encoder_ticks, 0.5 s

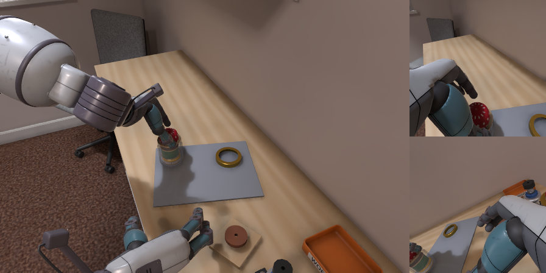R joints 71 12 -55 132 -1 -85 109, 616 206 103, 30 82 -49, 94 -34 1, 105, tips 21 -5 154, 30 121 155, 6 121 154. L joints 1 115 25 124 -127 79 -32, 709 467 111, 46 -5 -88, -18 -98 -4, 44, tips 20 -13 153, 21 -101 155, 9 -54 86. Torso joints 278. Camera 559 -123 570, 31 72 -63, 91 -42 -2
2856,2180,1428,3551,2038,1086,3288,105,21,-5,154,30,121,155,6,121,154,2064,3359,2338,3464,601,2945,1684,44,20,-13,153,21,-101,155,9,-54,86,278

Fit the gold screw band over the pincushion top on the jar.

2865,2077,1386,3402,1954,1193,3339,106,22,-5,154,30,121,155,6,121,154,2013,3449,2372,3366,673,2839,1475,59,21,-3,153,21,-111,155,9,-54,92,278
